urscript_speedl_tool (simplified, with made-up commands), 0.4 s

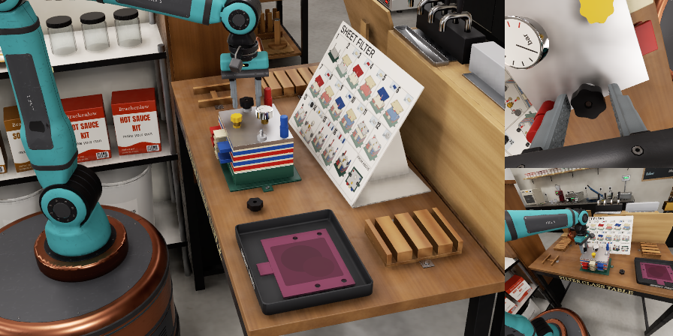R -47 765 1548, 0 100 0, -100 0 -3, 44. Camera 897, -2 52 85, 100 4 0

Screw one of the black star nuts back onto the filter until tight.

speedl(in_tool([-0.001, -0.001, 0.000, 0.00, -0.01, -2.04]), a=5)
rq_move(152)
